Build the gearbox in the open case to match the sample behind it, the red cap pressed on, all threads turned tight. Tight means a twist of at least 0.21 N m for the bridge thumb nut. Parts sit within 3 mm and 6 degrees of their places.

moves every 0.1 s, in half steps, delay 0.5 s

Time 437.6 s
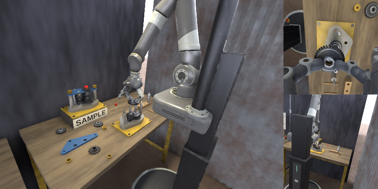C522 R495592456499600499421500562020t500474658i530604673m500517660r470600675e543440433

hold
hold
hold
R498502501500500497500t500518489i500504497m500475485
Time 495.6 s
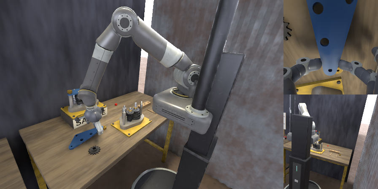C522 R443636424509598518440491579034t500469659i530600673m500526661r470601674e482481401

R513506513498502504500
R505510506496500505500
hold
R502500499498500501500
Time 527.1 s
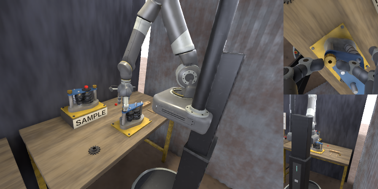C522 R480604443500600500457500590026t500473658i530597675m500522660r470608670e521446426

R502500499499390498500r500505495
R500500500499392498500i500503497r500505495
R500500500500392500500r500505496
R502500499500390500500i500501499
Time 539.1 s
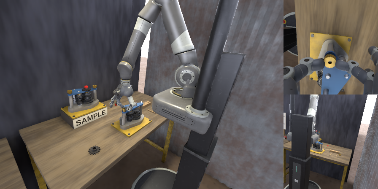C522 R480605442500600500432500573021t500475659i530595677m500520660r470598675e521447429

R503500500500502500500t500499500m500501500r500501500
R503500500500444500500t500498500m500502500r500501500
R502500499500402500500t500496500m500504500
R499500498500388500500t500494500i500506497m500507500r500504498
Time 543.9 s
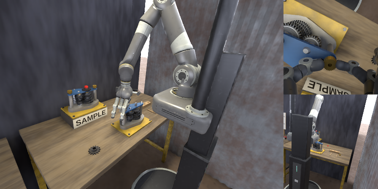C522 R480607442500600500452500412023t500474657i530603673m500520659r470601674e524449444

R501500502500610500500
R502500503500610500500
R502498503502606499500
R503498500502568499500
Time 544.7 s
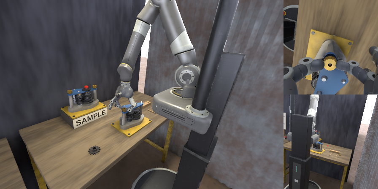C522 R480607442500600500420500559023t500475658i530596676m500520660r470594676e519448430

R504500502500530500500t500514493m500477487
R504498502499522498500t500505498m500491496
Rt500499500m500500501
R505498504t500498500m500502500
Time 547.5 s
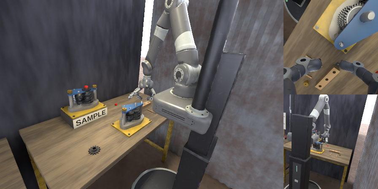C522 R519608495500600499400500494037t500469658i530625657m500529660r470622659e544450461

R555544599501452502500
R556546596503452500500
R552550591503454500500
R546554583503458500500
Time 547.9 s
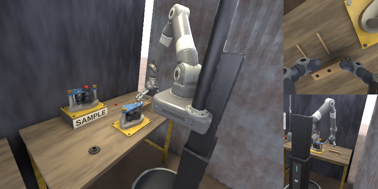C522 R532617517501600499410500456037t500469658i530625657m500529660r470622659e555460478

R532550558502472499500
R518542529502486499500
R506524511503494500500
hold
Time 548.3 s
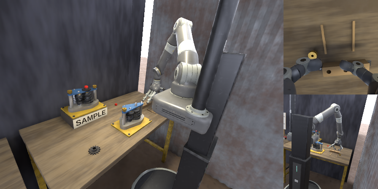C522 R545628539500600499433499426037t500469658i530625657m500529660r470622659e568475492

hold
hold
hold
hold
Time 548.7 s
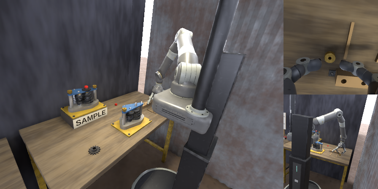C522 R550637548500600499445500417037t500469658i530625657m500529660r470622659e573485498

R497508500
R494516499
R494518499500498500500
R497516500t500501500r500503498
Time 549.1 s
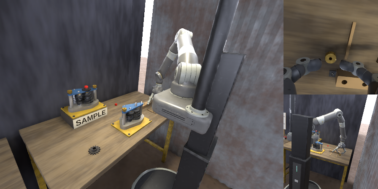C522 R550637548500600500445500417037t500469658i530625657m500529660r470622659e573485498

R500512500t500502500i500498502m500496499r500501499
R500510500t500501500i500500501m500499500r500502498
R500506500t500502500i500498501m500497499r500499500
Rt500500501i500500499m500500501r500501499
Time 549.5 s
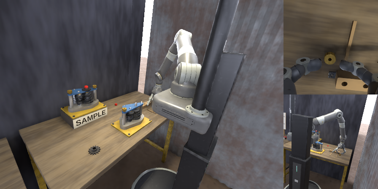C522 R549640548500600500445500417037t500469658i530625657m500529660r470622659e572487499

Ri500501499
Rt500504500i500504497m500496500
Rt500505500m500495500
Rm500495500
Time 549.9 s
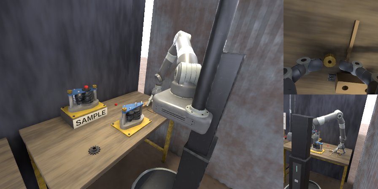C522 R549642548500600500445500416034t500470657i530624657m500527660r470623658e571489500

Rt500504500m500495500
Rt500499500m500495500
Rt500498500m500495500
Rt500499500m500499500
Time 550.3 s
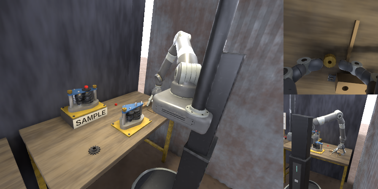C522 R549642548500600500445500416029t500472658i530623658m500524660r470625657e571489500

Rt500502499i500498501m500498499r500498502
Rt500503498i500495504m500497497r500493506
Ri500493506m500496498
Rt500504498i500493506m500495498r500492506
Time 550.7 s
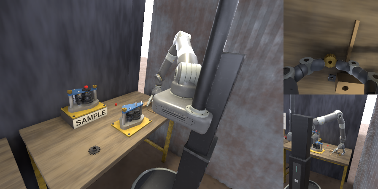C522 R549642548500600500445500416023t500474658i530625657m500520660r470624657e571489500

Rt500505499i500492506m500494498r500492506
Rt500505498i500492506m500493497r500492506
Rt500506498i500492505m500492497r500492505
Ri500492505r500492505
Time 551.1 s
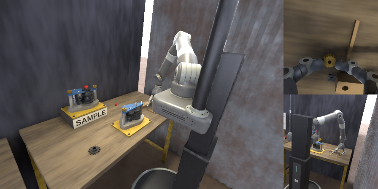C522 R549642548500600500445500416022t500474658i530621660m500519659r470620661e571489500

R499498498i500492505r500492505
R499492498i500492505r500492505
R495478494500498500500i500492505r500492504
R492460483500492500500
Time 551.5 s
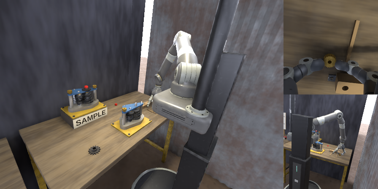C522 R549642548500600500445500416022t500474658i530611667m500519660r470611668e571489500

R482446463500484500500e488448469
R469438443499474498500i500498501m500491496r500496502e484436459
R458436426499466498500e485432454
R455436418500462500500e485432448
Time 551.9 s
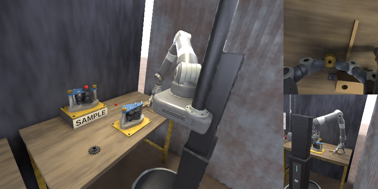C522 R549639547500600500446500416022t500475658i530602673m500519660r470601674e571487499

R454440414498462501500e486438445
R453442412497462500500e487442444
R451444414497460500500
R451444414497460500500
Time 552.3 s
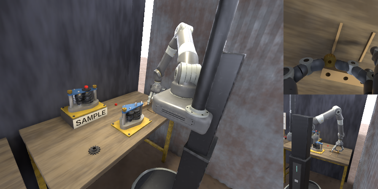C522 R542626535500600501463501407021t500475658i530598675m500519660r470596676e569473491

R452446411497462500500
R449448411498464501500
R447450412498466501500
R447454412497468500500
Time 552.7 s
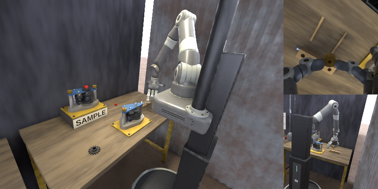C522 R532613516500600501492501400021t500475658i530598675m500519660r470595677e565459478

R451462417497470500500
R458474429497474500500
R468492449498482501500
R480514470498490501500
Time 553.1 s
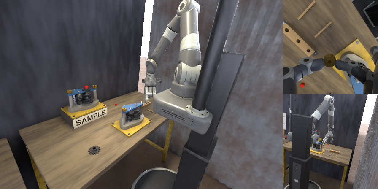C522 R521601497500600501520501402021t500475658i530598675m500519660r470595677e562449463

R489518489498494501500
R496510495
R500502497498500501500
hold
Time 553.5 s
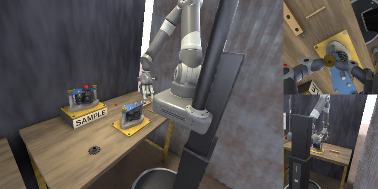C522 R512596481501600501539501408021t500475658i530598675m500519660r470595677e559444454

hold
R500508503
R498514501
R497516500
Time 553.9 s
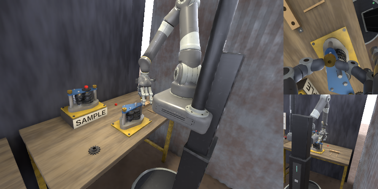C522 R510598479500600500541500409021t500475658i530598675m500519660r470595677e557445456

R500516500
R502516499
R500514500
R500508500
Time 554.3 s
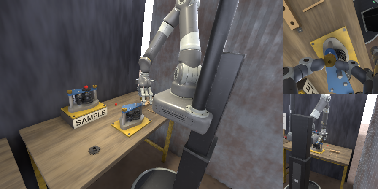C522 R510600479500600500541500409021t500475658i530598675m500519660r470595677e556446458

R500502500
hold
hold
R500502500500548500500
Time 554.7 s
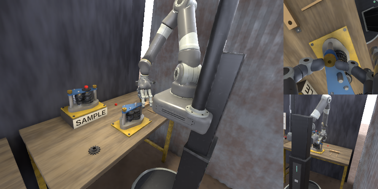C522 R510604479500600500541500409021t500475658i530598675m500519660r470595677e554448461

R500500503500594500500
R500500503500608500500
R500500503500610500500
R500500503500610500500
R500500503500610500500
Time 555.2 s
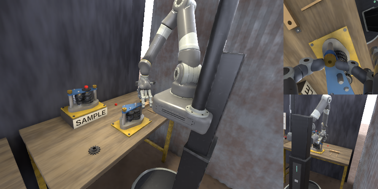C522 R510604479500600500536500407021t500475658i530598675m500519660r470595677e553448460

R500500503500610500500
R500500503500610500500
R501500502500610500500
R501500502500608500500
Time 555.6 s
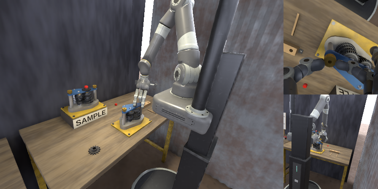C522 R510604479500600500456500410021t500475658i530598675m500520660r470595677e548446456

R501500502499608498500
R501500502499608498500
R501500502500608500500
R501500502502608499500
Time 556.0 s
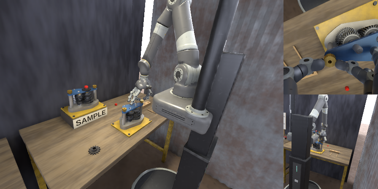C522 R509604480500600500403500475021t500475658i530598675m500519660r470595677e543446451

R501500502502608499500
R501500502500606500500
R501500502500606500500
R501500502500608500500
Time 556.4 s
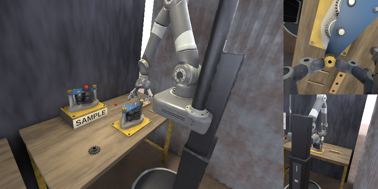C522 R510604480500600499417501556021t500475658i530598675m500519660r470595677e538445448

R500500500502608499500
R500500500502606499500
R500500500502606499500
R500500500500608500500
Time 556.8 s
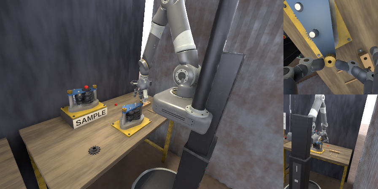C522 R510604480500600499487501599021t500475659i530598675m500519660r470595677e533446444

R500500500500608500500
R500500500502608499500
R500500500502608499500
R498502501500608500500
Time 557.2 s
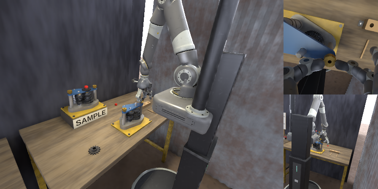C522 R510604480500600500566500575021t500475659i530598675m500519661r470595677e527446439

R498502501500608500500
R498502501499600498500t500505498i500499500m500493497
R498502501499554498500t500502499m500497499
R500502503500502500500t500499500i500501500m500501500
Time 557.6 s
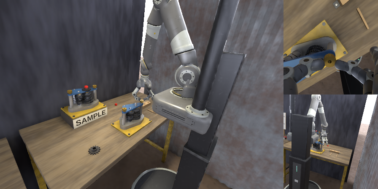C522 R511604479500600500600500500021t500475659i530598675m500519661r470595677e521448434

R501502502500448500500t500497500i500501500m500502500
R501500502500408500500t500495500m500503500
R501500502500394500500t500497500
R501500502500394500500t500499500i500506497m500503500r500507497
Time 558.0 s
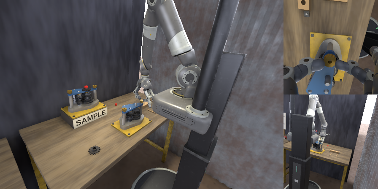C522 R510604479500600499572500431021t500475658i530597675m500520661r470595677e515450429

R500500500500394500500t500501500i500514491r500517491
R500500500500396500500i500519488r500519489
R501500502498396501500i500517488r500516490
R500500503498396501500i500513490m500500499r500512491
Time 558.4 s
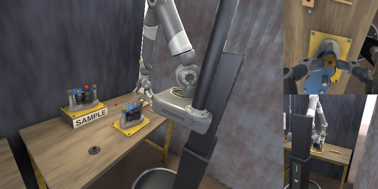C522 R510604480500600500596500470026t500472658i530598675m500522661r470595677e520448433

R498500501498396501500r500510492
R498498501500396500500t500501500
R498498501500396500500i500505496
R499500498500396500500i500505496r500505496
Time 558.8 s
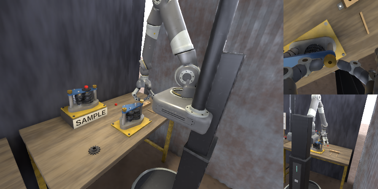C522 R510604480500600500586500550029t500473658i530614666m500524661r470611668e526447438

R500500500498396501500r500504496
R500500500498396501500r500503497
R499500498500396500500
R499500498500396500500i500502498
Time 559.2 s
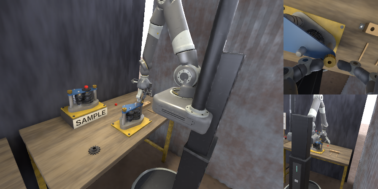C522 R510604480500600500522500598028t500473658i530620661m500524660r470621661e531446443

R499500498500396500500
R500500500500396500500
R500500500500396500500
R500500497500396500500i500503497
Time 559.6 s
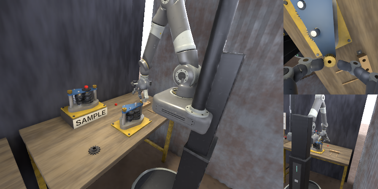C522 R510604480500600500443500582027t500473658i530623659m500524660r470624657e536445447

R500500497499396498500
R502500499499398498500t500504499i500502498m500496500
R500500500498396501500t500505499m500495500
R502500499498404501500t500505500
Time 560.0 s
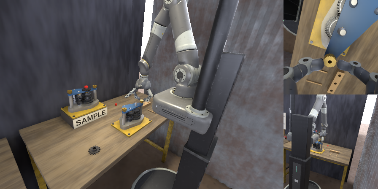C522 R510604480500600500401500514027t500473658i530623659m500524660r470625657e541446450

R502500499500442500500t500499500m500495500
R500500500500482500500t500500499m500498499
Rt500501498i500501499m500495497r500496503
Rt500504497i500496503m500493496r500493506
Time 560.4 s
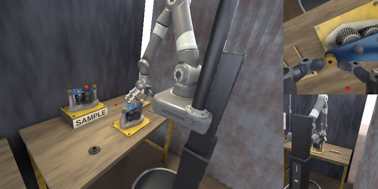C522 R510604479501600500422500437025t500475658i530622659m500522660r470625657e546446455

Rt500505498i500493506r500493506
Ri500492506m500491496r500492506
R500500500500524500500i500494504r500492506
R498500501500568500500i500495503r500492506
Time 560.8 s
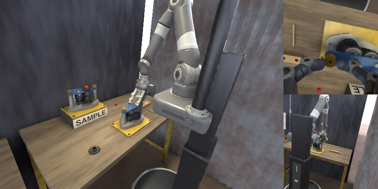C522 R510604479500600500450500414022t500475658i530622660m500520661r470625657e548447456

R498500501500598500500i500494504r500492505
R498500501500606500500i500493505r500492505
R500500503500606500500i500493504r500492505
R500500503502606499500i500497502r500492505
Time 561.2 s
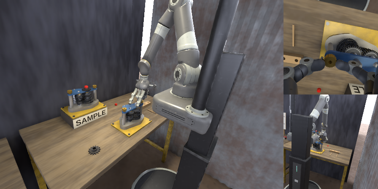C522 R510604479500600499447500415022t500476658i530613667m500520660r470616664e547446456

R500500503502606499500i500501499r500492504
R500500503500606500500i500499500
R500500503500606500500i500499500r500496502
R501500504500606500500i500497501r500496502
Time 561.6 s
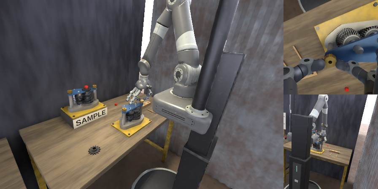C522 R510604479500600499404500473022t500476658i530606671m500520660r470606670e542446452

R502500503500606500500i500496502m500492496r500497501
R501500502500606500500
R501502502500606500500i500495502
R501502502502604499500
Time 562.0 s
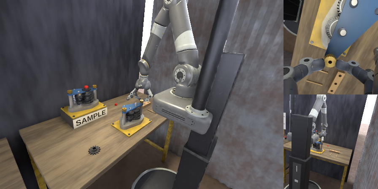C522 R510604480500600500415500553022t500475658i530603673m500520660r470598675e537446448

R501500502502604499500
R500500500500606500500i500498501
R500502500500606500500
R500502500502604499500
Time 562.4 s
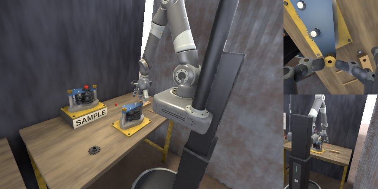C522 R510604480500600499483501598022t500475658i530599675m500520660r470594676e533446444

R500500500502604499500
R500500500500606500500
R500502500499606498500
R500502500500606497500e472508476
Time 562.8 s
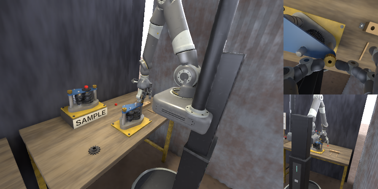C522 R510604480500600499561501579022t500475658i530596676m500519660r470594676e527446440

R500502500502606499500
R500500500500606500500
R500500500500578500500t500503499m500496499
R500502500500528500500t500500499m500499500
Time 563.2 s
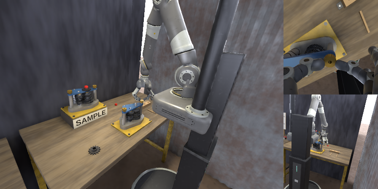C522 R510604480499600499600501509022t500475658i530595676m500520660r470595676e521448435

R500502500500474500500t500498500m500501500
R501500502499426498500t500496500m500503500
R501500502499400498500t500497500
R501500502500394500500t500499500i500510495m500503500r500510495
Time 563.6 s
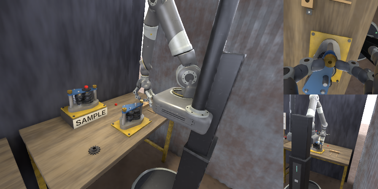C522 R510604479500600500576500435022t500476658i530595676m500520660r470595676e516450429

R501500502501394502500i500517491r500517491
R500500500500394500500i500520488r500517491
R500500500498394501500i500516489r500516489
R498500501498396501500i500513490r500514490
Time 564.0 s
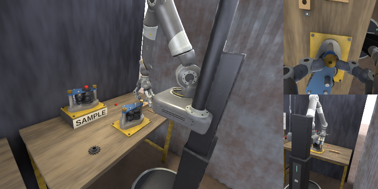C522 R510604480500600500592499461025t500474658i530595676m500522660r470595676e519449433

R501500502500398500500i500510492r500512491
R498498501500396500500
R497500500500396500500
R500500500500396500500i500502498r500501499
